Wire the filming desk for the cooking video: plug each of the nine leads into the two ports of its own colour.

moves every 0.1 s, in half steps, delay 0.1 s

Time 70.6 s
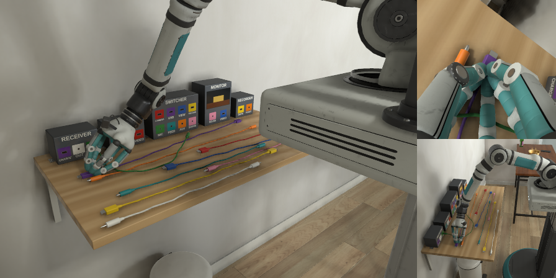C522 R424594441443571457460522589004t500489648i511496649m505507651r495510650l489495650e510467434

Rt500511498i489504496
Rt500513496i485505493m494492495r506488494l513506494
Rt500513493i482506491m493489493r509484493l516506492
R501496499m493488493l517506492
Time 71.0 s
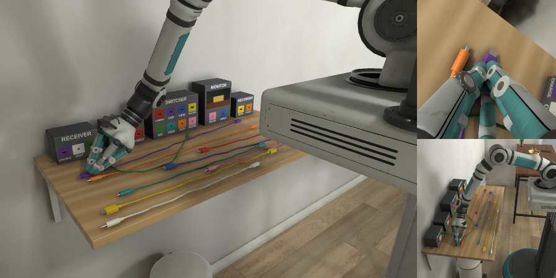C522 R424594441443570457460522589002t500491651i511497652m503505650r495511651l491497652e510467434

R501490499t500512492i481506490m491487492r510482491l518506491
R501480499t500513492i480507490m491487492r511482490l519505491
R501470499t500514492i478507489m490486491r513481489l520505490
R503462500t500515492i477508488m489485490r514480488l521505489
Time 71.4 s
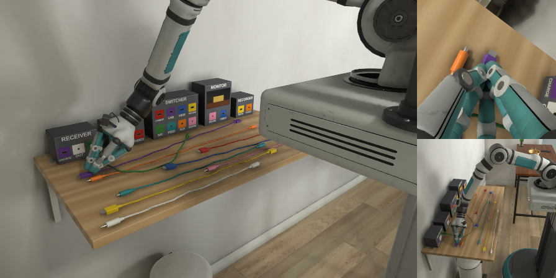C522 R424592441444571457460522589000t500492649i510496652m503504650r494509652l492499651e510466434

R504462499t500516491i476508487m489485489r515479487l523506488
R503474500t500517490i475509486m488484489r516478486l524507487
Rt500506496i491504496m497497498r506491496l508503496
Rt500505497i493503497m497498499r504493497l506502498
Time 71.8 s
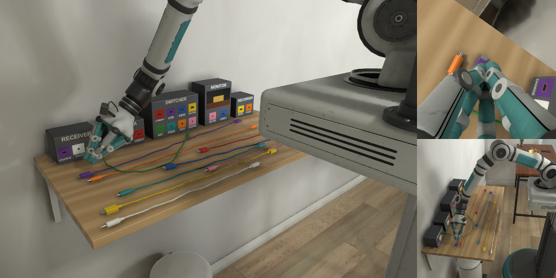C522 R424586440443571457460522589000t500491649i509496652m503503649r494509652l492498651e512461433

Rr504492496l506503497
Rt500506496i491504496m495496497r505490495l508503496
Ri492504496r505490495
Ri491504496m495496497r506489495
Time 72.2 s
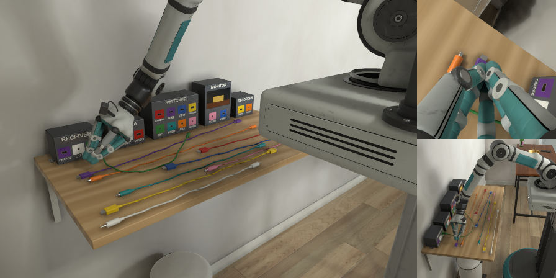C522 R424586441444571457460522589002t500491649i510496652m502504650r492510653l490498652e512461433

Rt500507496i490504495m495495496r507488494l511504495
Rt500508496m494494496
Rr507488494
Rt500507496i492504495m495495496r507488494
Ri492504495m494495496
Ri492504495r506488494
Ri493504495
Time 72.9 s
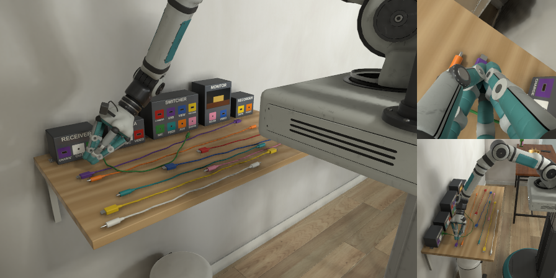C522 R424586441443571457460522589001t500490649i509497651m500503648r491509653l490497652e512461433

R504498502t500503496i497503496m496499498r503492495l506504496
R505498503t500494497i507499497m502507500r497500496l497501497
R507498505501498501500t500487498i514497496m507514499r493507495l488498496
R508498506t500488499i513496496m510517500r493508495l488498496
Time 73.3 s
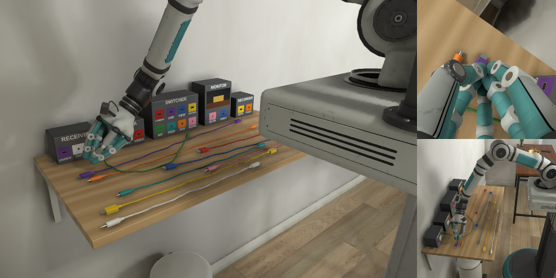C522 R424586441443571457460522589005t500487646i513497650m500503648r489510651l488496651e512461433

R509500510500496500500i510497498m507512499l490498497
R509500510t500498500i504498499m505506500r498504499l495499499
R509500510500496500500i500499500m503502499r500502500l499499499
R509498510500496500500r502501500
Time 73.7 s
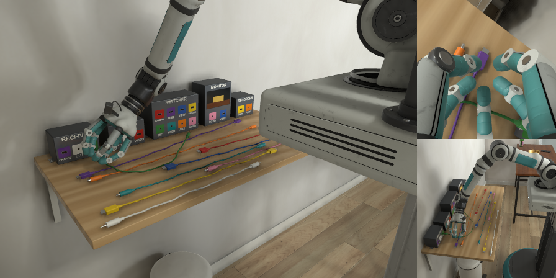C522 R426586443444571456458522588027t500477646i524494646m508516647r484517647l478495647e513461435

R511498512500496500500t500501500i498500500m502500500
R511498512500496500500m502500500r502500500
R509500510500496500500
R508500509i499500500l501499500
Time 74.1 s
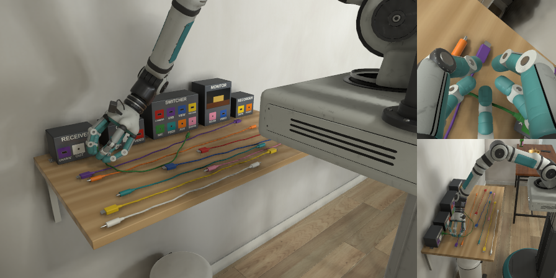C522 R427586446446571454455522587027t500478646i522494647m510517646r486517647l479494646e513462436

R505500506500498500500i499500500m501500500r501500500
R505498503
hold
Rt500501500i499500500m501500500r501500500
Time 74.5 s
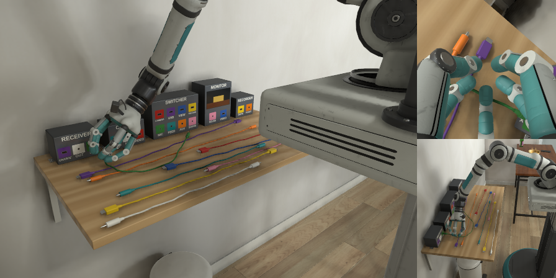C522 R428587447447571454454522586027t500478646i521494646m511517646r487517647l480493646e514463437

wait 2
R503496500500502500500
R504494499500506497500i499500500m499499500r501499500l501500500
R504492496499516493500t500504500i495501500m497496500r503496500l504501500
R505490493499526487500
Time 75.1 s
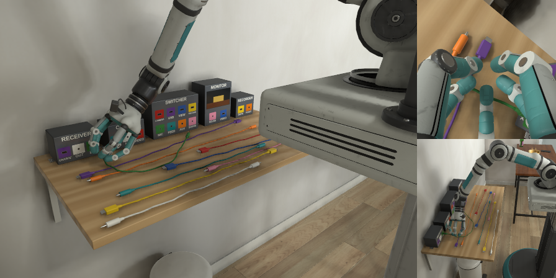C522 R428586447446572456457522588025t500479646i520494647m512516646r488517647l480493646e514462437

R503492492500534484500i495501500m497496500r503496500l504502500
R503494492501538483500t500504501i496501500r502497500l504502500
R506496492501542483500t500508496i487504493m492489493r508488493l513504493
R505496490501542483500t500500501i499501500m499499500r501499500l501500500
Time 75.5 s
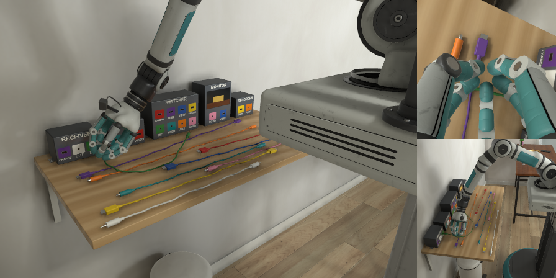C522 R429585446445578470484526595015t500484647i514495647m509512646r491513647l485495646e514456432

R505496490501542483500t500502499i498501499m499498499r502498499l502500499
R503496492501542486500t500506498i493503496m496494496r505494496l507503497
R503498492503542489500t500500501i502500501m501502501r499501501l498500502
R505500490505544490500l498500502
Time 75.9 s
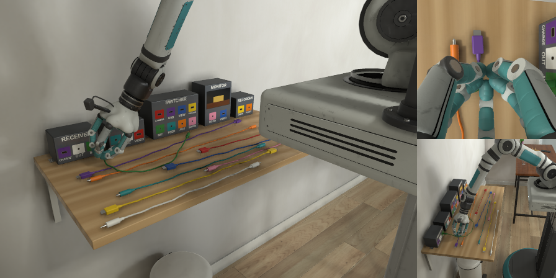C522 R429585445448584488518525595006t500488645i510496645m506509645r494509645l490496644e514450425

R505498490503544492500t500498501
R505500490503542492500
R503500492502542496500
R502500493499540499500
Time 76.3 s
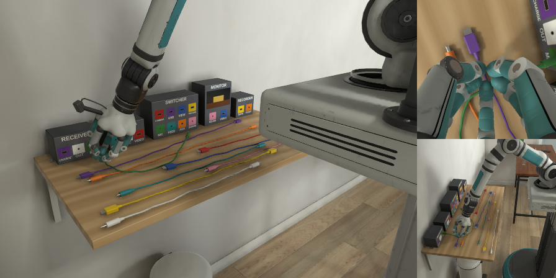C522 R429586443452588506549521585012t500486647i513496646m508511646r492511647l487496647e513447418

R503500495500530500500
R504500496501514499500
hold
hold
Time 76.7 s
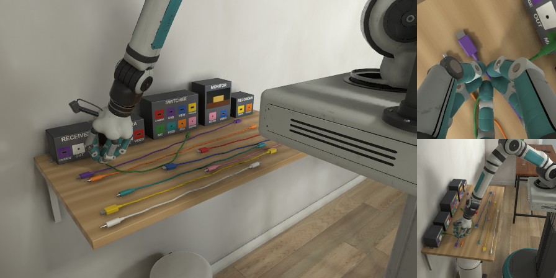C522 R429586443455588515564520574012t500486646i513496646m508511646r492511647l487496647e511446414

hold
R504498499494500502500
R504498499493504504500
R506498498501512499500
R505498493510520496500
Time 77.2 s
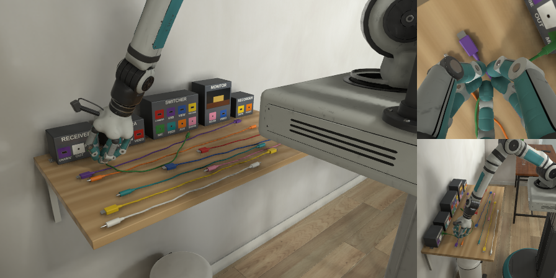C522 R430586443454588512564523573012t500486646i513496646m508511646r492511647l487496647e512446414

R503500489513528497500
R503502492511532501500
R505504493511534503500
R504504496511532506500
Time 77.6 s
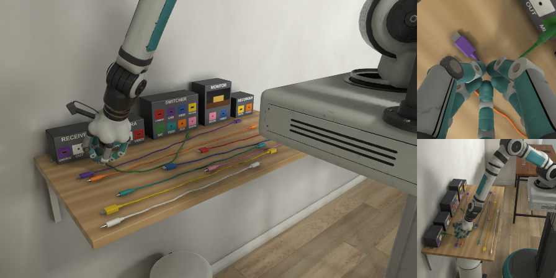C522 R430587441460587527578517561012t500486646i513496646m508511646r492511647l487496647e509447409

R502506496509528508500
R500508497508522506500
R501508499507514505500
R503504500503506503500
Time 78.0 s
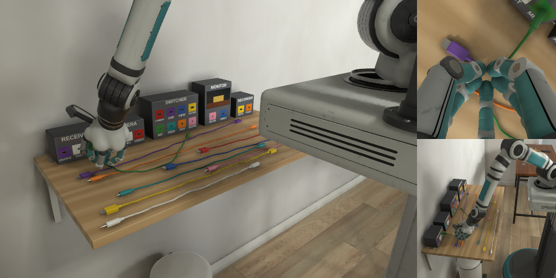C522 R430588441463583541588517544012t500486646i513496646m508511646r492511647l487496647e506450404

hold
hold
hold
R503506500
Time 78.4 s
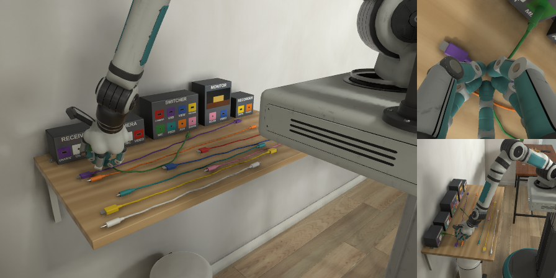C522 R430589441463582543589518542012t500486646i513496646m508511646r492511647l487496647e506450403

R503514500501502501500
R503522500
R501524501
R503518500
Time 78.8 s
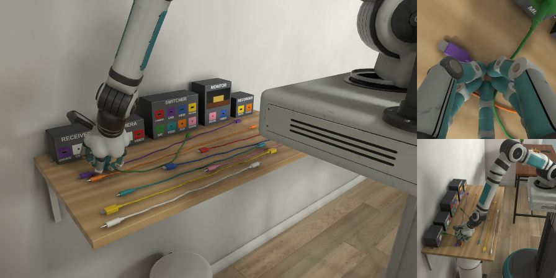C522 R430592441463582544589518541012t500486646i513496646m508511646r492511647l487496647e504453404

R504510499
R507510496l495500502
R512508492l493500502
R521508481l492500503
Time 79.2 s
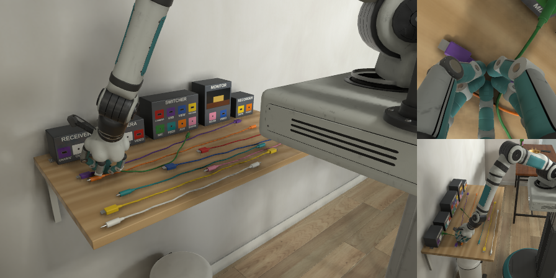C522 R430594441463582544589518541012t500486647i513496646m508511646r492511647l492495645e503454404

R529508469l491501503
R532506464l489501505
R530506465l487500506
R530504468l488498506
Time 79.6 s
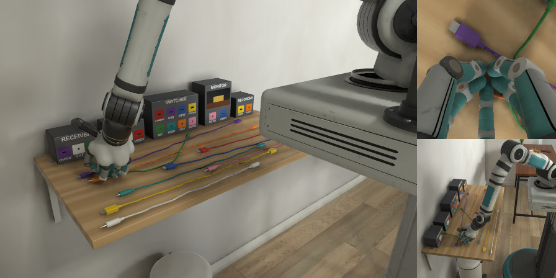C522 R434595436463582544589518541012t500485647i513496646m508511646r492511646l491497644e504453401

R532502466r499502500l487498506
R526500475l486498506
R518498484l485498506
R509486495r498502501l486498506
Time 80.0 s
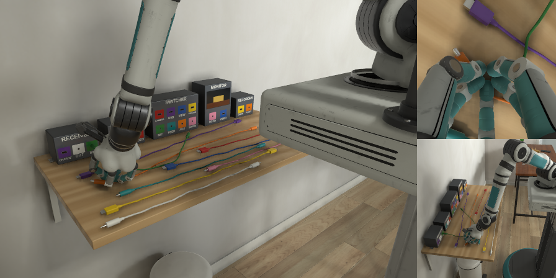C522 R439595430463582544589518541012t500485647i513496646m508512646r493511646l489497645e505450397

R498474504l488497505
R483474520r500500501
R470480532r500499500l506500498
R459490541l509501497
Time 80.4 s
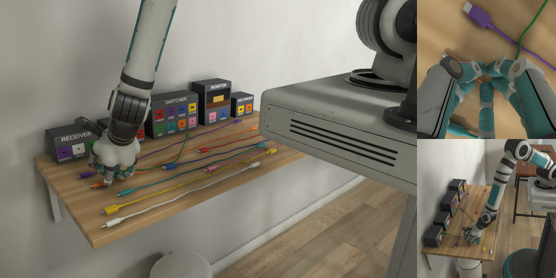C522 R438591431463582544589518542013t500486647i513496646m508512646r491513647l476494650e506448398

R455496548l509501496
R452498551
R455498548l503500499
R464502538
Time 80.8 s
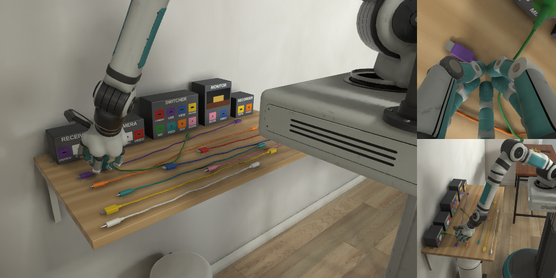C522 R428590441463582544589518541013t500486647i513496646m508512646r491512647l485495647e504452403

R476512527
R489520512
R497522503
R501514499
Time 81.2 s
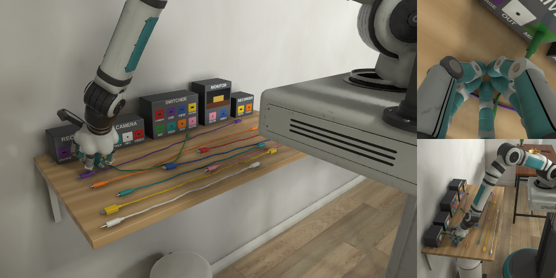C522 R421593447463582544589518541013t500486647i513496646m508512646r491512647l486495647e502458406

R504508499
R510506494l496500501
R515506487l494501502
R523504474
